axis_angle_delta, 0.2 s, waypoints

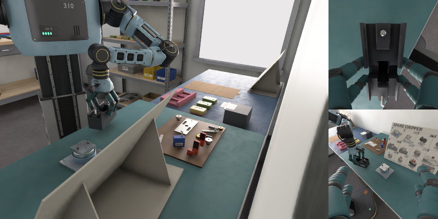R 325 -301 352, 30 83 -48, 93 -37 -6, 112, tips 19 -66 131, 19 66 131, -19 66 131, -19 -66 131. L 252 90 83, 0 -1 -100, -72 -69 0, 50, tips 19 33 130, 19 -33 131, -19 -33 131, -19 33 131. Base. Camera 1032 -160 460, -74 52 -42, 56 83 4

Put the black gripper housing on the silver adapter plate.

right position: 0.0 0.0 0.0
left position: 3.5 -2.9 3.7; rotation: -0.23 -0.33 -0.92 5.4; gripper: 3.4; thumb: 0.0 -1.6 -0.3; index: 0.0 2.5 -0.6; middle: 0.0 2.5 -0.7; ring: 0.0 -2.4 -0.6
